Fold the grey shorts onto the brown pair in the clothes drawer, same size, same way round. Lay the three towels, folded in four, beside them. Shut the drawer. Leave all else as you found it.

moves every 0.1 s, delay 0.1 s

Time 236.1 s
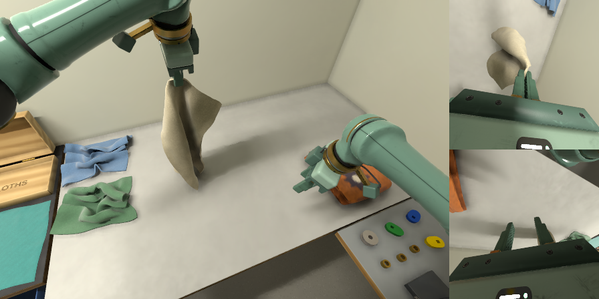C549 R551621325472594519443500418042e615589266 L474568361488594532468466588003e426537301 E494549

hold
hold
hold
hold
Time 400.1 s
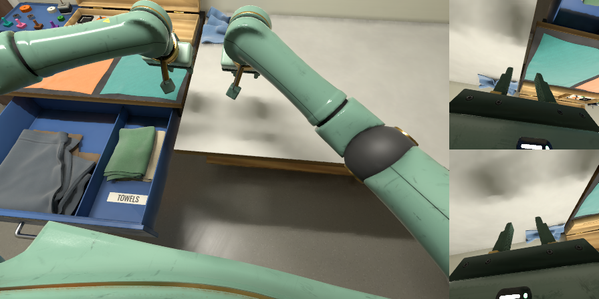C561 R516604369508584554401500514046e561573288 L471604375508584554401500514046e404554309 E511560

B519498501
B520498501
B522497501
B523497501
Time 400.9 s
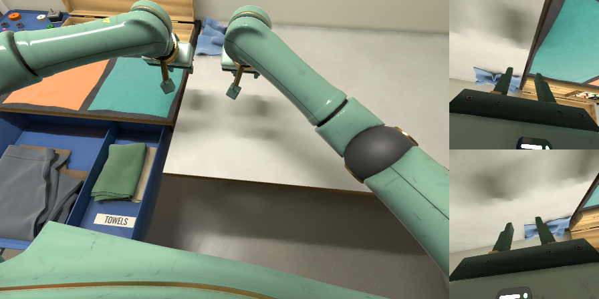C561 R516604369508584554401500514046e561573288 L471604375508584554401500514046e405554309 E511560

B525497501
B524497501
B524497502
B524497502
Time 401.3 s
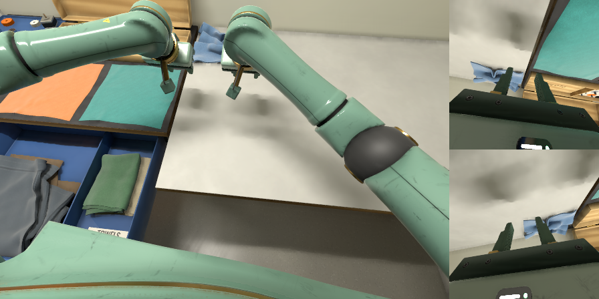C561 R516604369508584554401500514046e561573288 L471604375508584554401500514046e405554309 E511560

B524498501
B524498501
B522497501
B522497501
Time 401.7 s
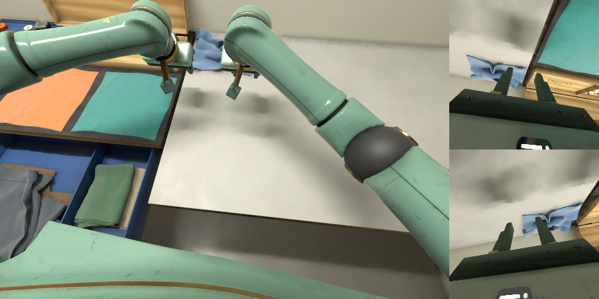C561 R516604369508584554401500514046e561573288 L471604375508584554401500514046e405554309 E511560

B521497501
B520498501
B518498501
B517498501
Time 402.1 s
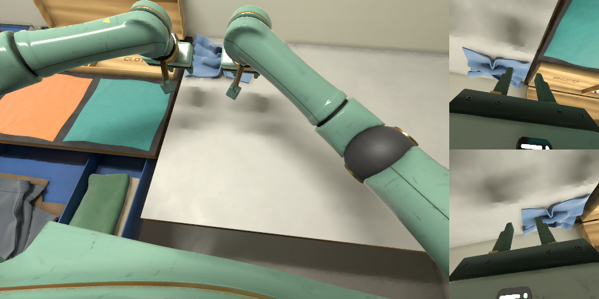C561 R516604369508584554401500514046e561573288 L471604375508584554401500514046e405554309 E511560

B516498501
B515498501
B513498501
B511499501
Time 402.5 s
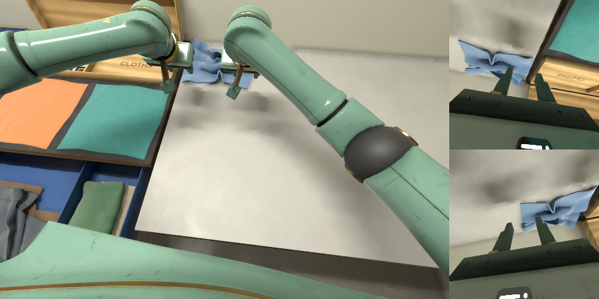C561 R516604369508584554401500514046e561573288 L471604375508584554401500514046e404554309 E511560

B509499501
B507499500
B506499500
B504500500
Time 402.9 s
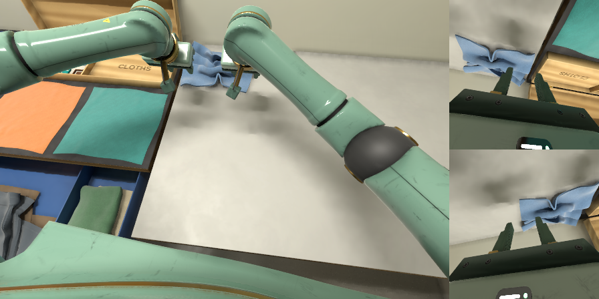C561 R516604369508584554401500514046e561573288 L471604375508584554401500514046e404554309 E511560

hold
hold
hold
hold
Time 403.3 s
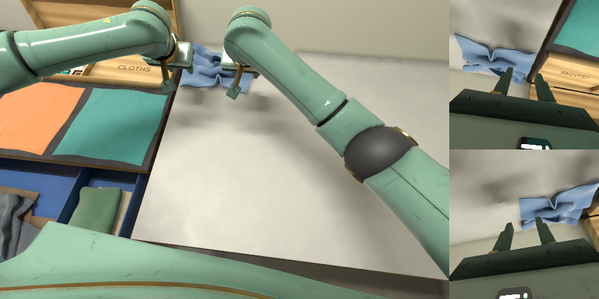C561 R516604369508584554401500514046e561573288 L471604375508584554401500514046e405554309 E511560

hold
hold
hold
E498491
E495468
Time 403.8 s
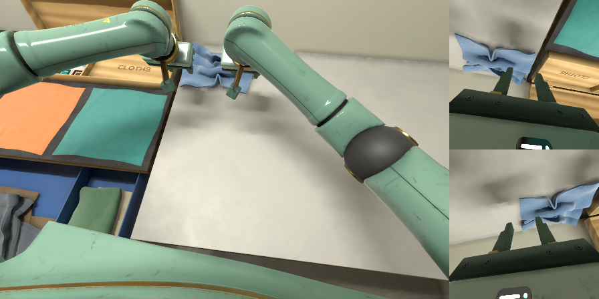C560 R516604369508584554401500514046e561573288 L471604375508584554401500514046e404554309 E511560

E491444
E489432
E491445
hold
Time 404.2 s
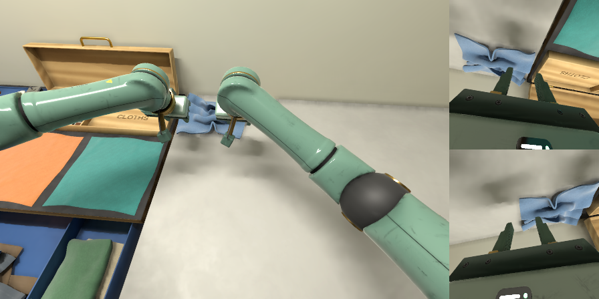C546 R510609366505584554401500510046e558577287 L465609371505584554400500510046e401559301 E509546

hold
hold
hold
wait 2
R499501501 L500500500
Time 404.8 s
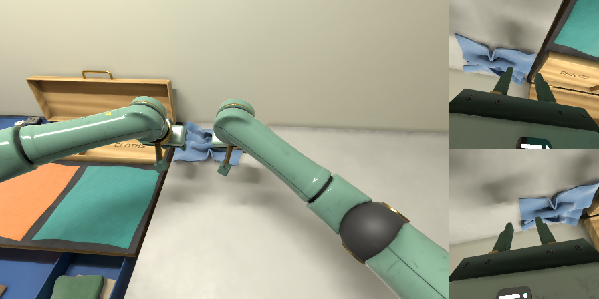C544 R509610366505584554400500509046e558578287 L464610370505584554400500509046e401560300 E509543

R497508508500503500500 L500505503
R494516515500505500500 L500511507
R493521517500506500500 L499514509
R494522515500506500500 L499513509
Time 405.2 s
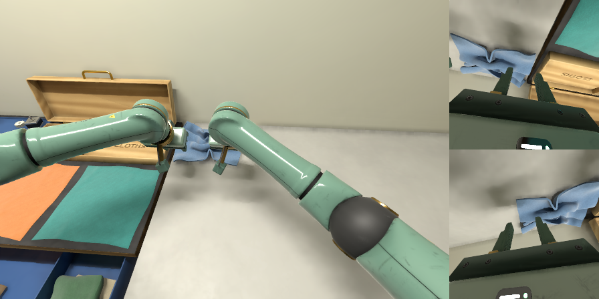C544 R507616371508584553401500515046e551575288 L464614372505584554400500509046e403562300 E509543

R495522512501506500500 L499512509
R496523509501506500500 L499513509
R497521506500505500500 L500512508
R496522500499504500500e476485498 L500510507
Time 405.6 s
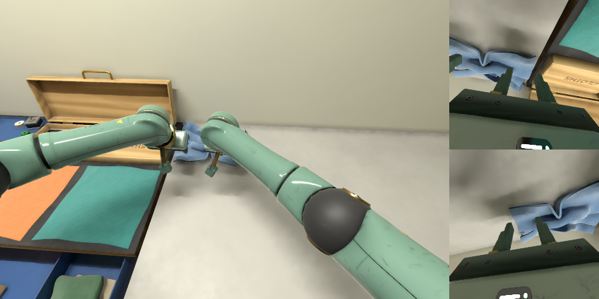C544 R505626375513584552403500524046e539570287 L463620377505584554400500509046e405565301 E509543

R499516500500503500500e482484500 L500507505
R503508502501502500500e491489500
R503503501501501501500e498495501 L500500500500499500500
Re501498500
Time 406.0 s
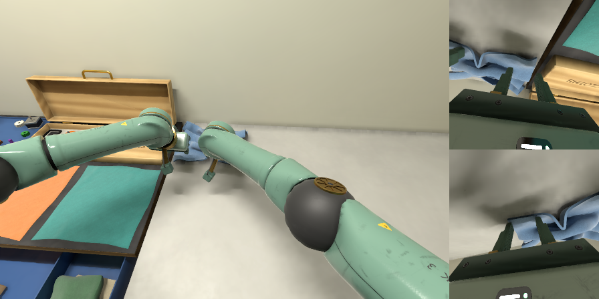C544 R505631375515584553404500527046e534565287 L463622378505584554400500509046e407566301 E509543

hold
hold
hold
hold
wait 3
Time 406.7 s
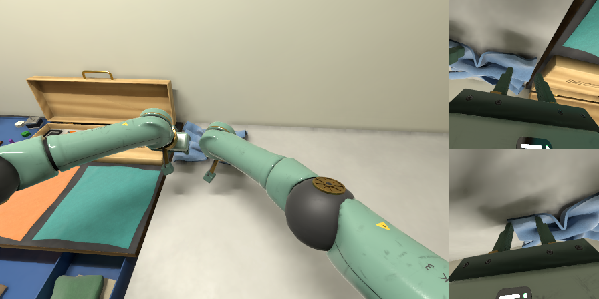C544 R505632376514584553404500527046e534565287 L463622378504584554400500508046e407566302 E509543

hold
R500501499
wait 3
R501501499
hold
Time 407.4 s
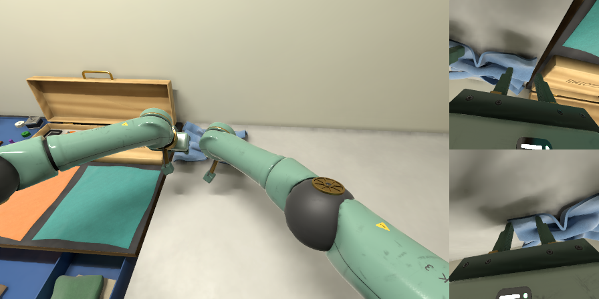C544 R505632376514584553404499527046e534565288 L463622378504584554400500508046e407566302 E509543

L501499499
hold
hold
R504501499500498500500 L500499500
R508501498500496499500
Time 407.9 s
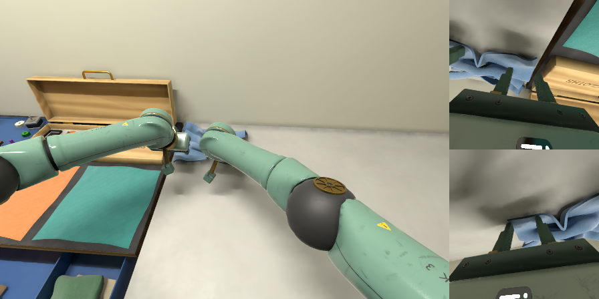C543 R506632376514584553403499526046e537566288 L464622378505584554400500508046e407566302 E509543

R511502497499495499500
R511502497499495500500
R511501497500495500500
R511501496500495500500
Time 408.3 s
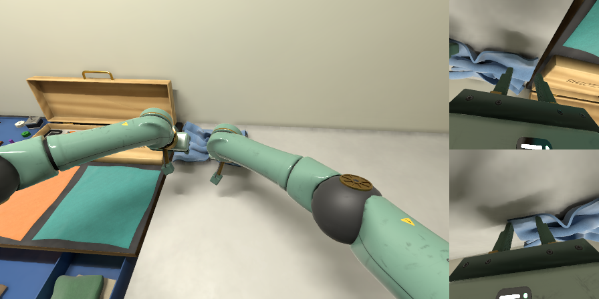C543 R509632375510584554402499520046e549568291 L463622378505584554400500508046e407566302 E509543

R511502496499495500500
R511502496499495499500
R511501497500495499500
R511501497500495500500
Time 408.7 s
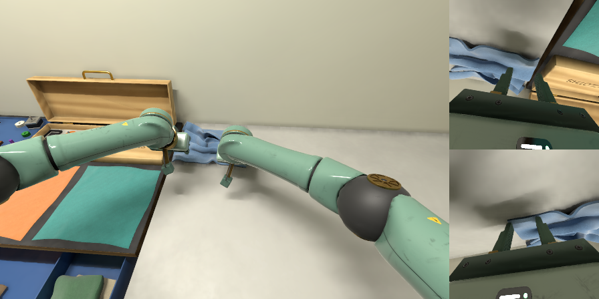C543 R513632373506584554401500512046e558569292 L463622378505584554400500508046e407566302 E509543

hold
hold
R501502499
hold
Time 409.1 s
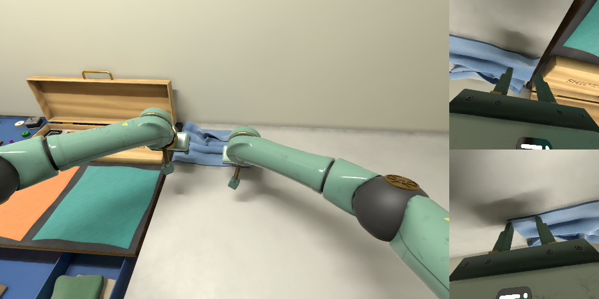C543 R515632373504584555400499509046e561569292 L463622378504584554400500508046e407566302 E509543

L501500500
L502504500
L503507499
L504509499
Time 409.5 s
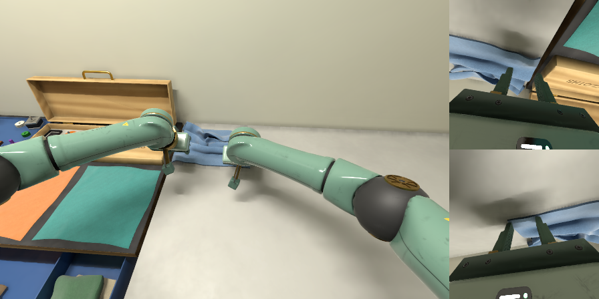C543 R515632373504584555400499509046e561569292 L464623378505584554400500508046e408567302 E509543

L504509500
L503510500
L502510499
L501510499
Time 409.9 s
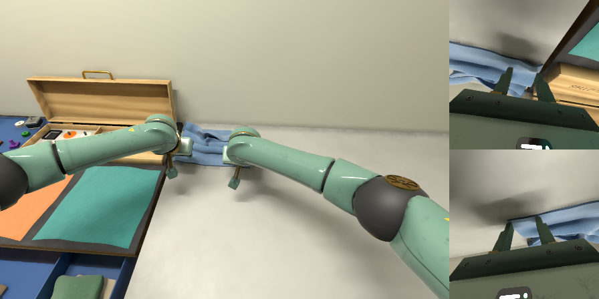C543 R515632373504584555400499509046e561569292 L465628378504584554400500508046e409569302 E509543

L501510500
L501506500
hold
hold
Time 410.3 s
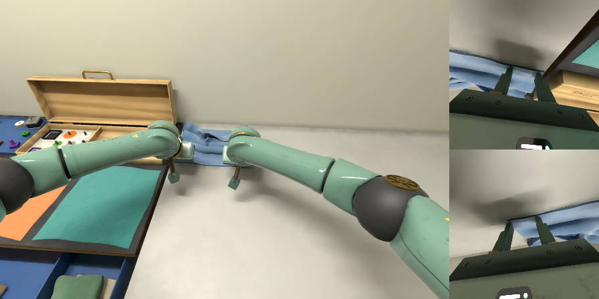C543 R515632373504584555400499509046e561569292 L466631378504584554400500508046e410570302 E509543

hold
R500501500499500499494 L501501499500500500494
R499501500499500499490 L502501499500500500490
R498501500 L502500499
R498501500500499500493 L502500500500500500493
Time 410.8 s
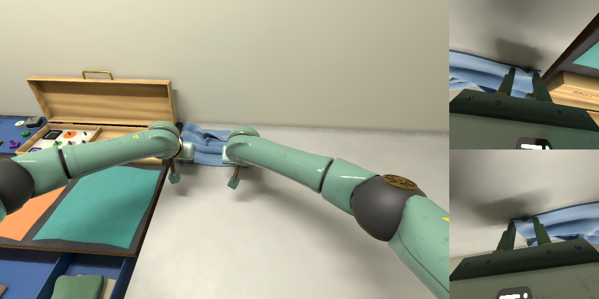C543 R515632373505584554400500509036e560569292 L466631378504584555400500508036e410570302 E509543

R497501500 L503501500
R497502500500500500495 L503501500500500500495
R497502500 L504500499
R497501500500500500494 L503500499500500500494
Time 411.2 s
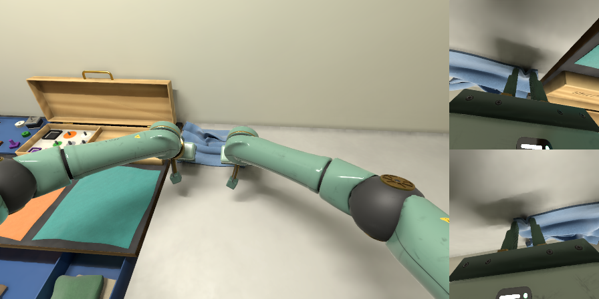C543 R513632373504584554400500508024e559569292 L467631378504584555400500508024e411570302 E509543

R497501500 L503501500
R498501500500500500495 L503501500500500500495
R497502500 L503500499
R497502500500500500495 L503500499500500500496
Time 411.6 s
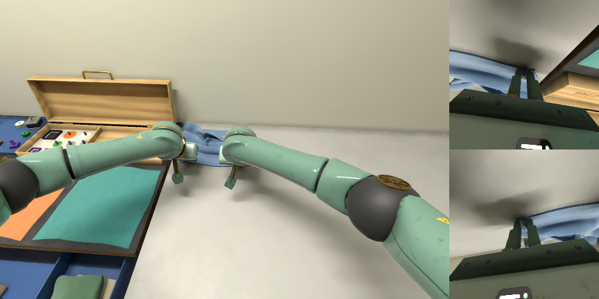C543 R512632373504584555400500508013e558569292 L469631378504584555400500508013e412571302 E509543

R497501500 L503501500
R498501500 L503501500
hold
hold
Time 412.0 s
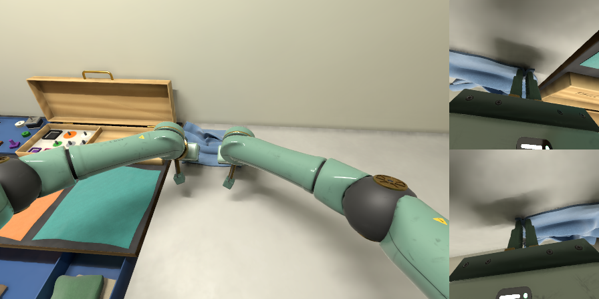C543 R511632373504584555400500508007e557569292 L470631378504584555400500508008e413571303 E509543

R499502500500500500495 L500500500499500500495
hold
hold
hold
